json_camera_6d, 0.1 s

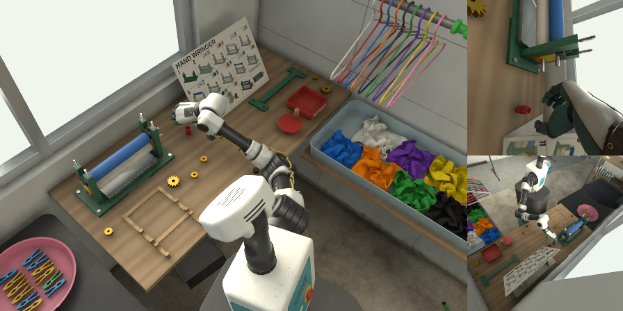R -180 -134 1602, -6 7 100, -99 7 -7, 40, tips 15 19 124, 21 74 125, 4 74 125, -13 75 122, -27 77 109. Base. Camera 1255, 0 -62 -78
{"arm": {"position": [-0.180, -0.134, 1.602], "rotation": [0.077, 0.995, -0.065, -0.995, 0.073, -0.069], "gripper": 0.040, "thumb": [0.015, 0.019, 0.124], "index": [0.021, 0.074, 0.125], "middle": [0.004, 0.074, 0.125], "ring": [-0.013, 0.075, 0.122], "little": [-0.027, 0.077, 0.109]}, "base": [0.000, 0.000, 0.000]}

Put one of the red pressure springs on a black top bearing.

{"arm": {"position": [-0.179, -0.135, 1.616], "rotation": [0.050, 0.996, -0.068, -0.998, 0.047, -0.041], "gripper": 0.040, "thumb": [0.016, 0.019, 0.125], "index": [0.021, 0.074, 0.125], "middle": [0.004, 0.074, 0.125], "ring": [-0.013, 0.075, 0.122], "little": [-0.028, 0.077, 0.109]}, "base": [0.000, 0.000, 0.000]}
